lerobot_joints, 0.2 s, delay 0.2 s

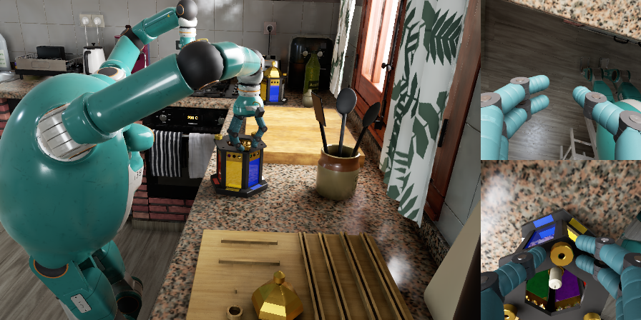R joints 128 43 -96 89 -60 80 47, 465 -24 170, 0 0 -100, -94 -34 0, 30, tips 0 -24 145, 12 23 146, -12 23 147. L joints 103 108 -54 118 -56 112 -46, 299 369 281, 0 0 -100, 1 -100 0, 24, tips 0 21 146, 12 -20 146, -12 -20 147. Torso joints 466. Base. Camera 302 -1084 580, 12 91 -40, 99 -12 3
{"right_j1.pos": 128.2, "right_j2.pos": 42.6, "right_j3.pos": -96.4, "right_j4.pos": 88.7, "right_j5.pos": -59.9, "right_j6.pos": 80.1, "right_j7.pos": 46.5, "right_grip.pos": 24, "right_thumb_x.pos": 0.0, "right_thumb_y.pos": -24.1, "right_thumb_z.pos": 145.4, "right_index_x.pos": 11.5, "right_index_y.pos": 22.9, "right_index_z.pos": 146.3, "right_middle_x.pos": -11.5, "right_middle_y.pos": 23.2, "right_middle_z.pos": 146.8, "left_j1.pos": 103.2, "left_j2.pos": 107.9, "left_j3.pos": -53.6, "left_j4.pos": 118.0, "left_j5.pos": -55.9, "left_j6.pos": 111.6, "left_j7.pos": -45.9, "left_grip.pos": 19, "left_thumb_x.pos": 0.0, "left_thumb_y.pos": 21.0, "left_thumb_z.pos": 145.9, "left_index_x.pos": 11.5, "left_index_y.pos": -19.9, "left_index_z.pos": 146.2, "left_middle_x.pos": -11.5, "left_middle_y.pos": -19.9, "left_middle_z.pos": 146.7, "t1.pos": 465.8, "forward.pos": 0.0, "left.pos": 0.0, "turn_left.pos": 0.0}

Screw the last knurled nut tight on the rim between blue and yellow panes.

{"right_j1.pos": 123.3, "right_j2.pos": 42.8, "right_j3.pos": -88.9, "right_j4.pos": 88.7, "right_j5.pos": -64.9, "right_j6.pos": 84.7, "right_j7.pos": -1.2, "right_grip.pos": 24, "right_thumb_x.pos": 0.0, "right_thumb_y.pos": -24.2, "right_thumb_z.pos": 145.3, "right_index_x.pos": 11.5, "right_index_y.pos": 22.4, "right_index_z.pos": 146.2, "right_middle_x.pos": -11.5, "right_middle_y.pos": 23.0, "right_middle_z.pos": 146.9, "left_j1.pos": 103.3, "left_j2.pos": 108.0, "left_j3.pos": -53.5, "left_j4.pos": 118.0, "left_j5.pos": -55.9, "left_j6.pos": 111.8, "left_j7.pos": -45.9, "left_grip.pos": 19, "left_thumb_x.pos": 0.0, "left_thumb_y.pos": 20.9, "left_thumb_z.pos": 145.9, "left_index_x.pos": 11.5, "left_index_y.pos": -20.2, "left_index_z.pos": 146.2, "left_middle_x.pos": -11.5, "left_middle_y.pos": -19.2, "left_middle_z.pos": 146.2, "t1.pos": 465.2, "forward.pos": 0.0, "left.pos": -0.1, "turn_left.pos": 0.0}
